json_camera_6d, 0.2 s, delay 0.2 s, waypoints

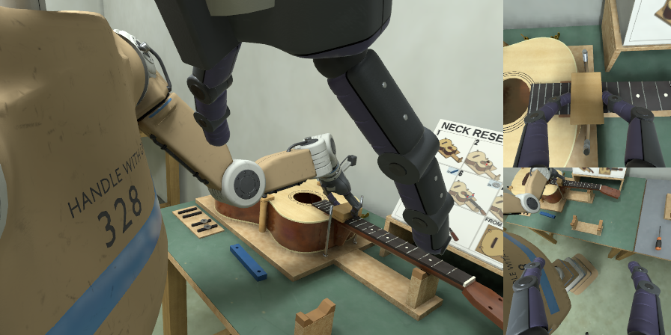R 30 1 219, 24 62 75, 74 38 -55, 126, tips 0 -74 146, 0 74 147. L 259 113 1040, 42 67 61, 59 32 -75, 42, tips 0 29 146, 0 -29 146. Base. Camera 612, 4 -94 -35
{"right": {"position": [0.030, 0.001, 0.219], "rotation": [0.623, -0.690, 0.368, 0.744, 0.380, -0.549], "gripper": 0.126, "thumb": [0.000, -0.074, 0.146], "index": [0.000, 0.074, 0.147]}, "left": {"position": [0.259, 0.113, 1.040], "rotation": [0.694, -0.672, 0.259, 0.585, 0.316, -0.747], "gripper": 0.042, "thumb": [0.000, 0.029, 0.146], "index": [0.000, -0.029, 0.146]}, "base": [0.000, 0.000, 0.000]}

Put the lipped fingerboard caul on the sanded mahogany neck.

{"right": {"position": [0.030, 0.002, 0.218], "rotation": [0.622, -0.691, 0.367, 0.745, 0.379, -0.549], "gripper": 0.126, "thumb": [0.000, -0.074, 0.146], "index": [0.000, 0.074, 0.147]}, "left": {"position": [0.259, 0.115, 1.041], "rotation": [0.693, -0.673, 0.258, 0.585, 0.317, -0.747], "gripper": 0.027, "thumb": [0.000, 0.006, 0.139], "index": [0.000, 0.002, 0.135]}, "base": [0.000, 0.000, 0.000]}
